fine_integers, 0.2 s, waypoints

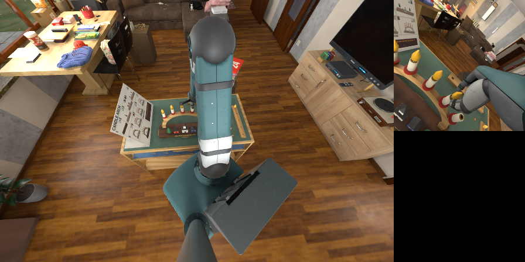R 461 -212 1039, 0 0 -100, 87 -50 0, 10, tips 14 29 124, 16 63 126, 7 45 71. Base. Camera -9 131 1709, 38 -31 -87, -63 -77 0
46111,-21162,103897,27147,15759,25,1018,1425,2880,12419,1611,6303,12558,653,4492,7066,0,0,0

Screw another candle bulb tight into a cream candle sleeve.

46109,-21183,103898,27175,15661,91,513,240,3341,12424,2743,5948,12563,652,4484,6923,4,0,3
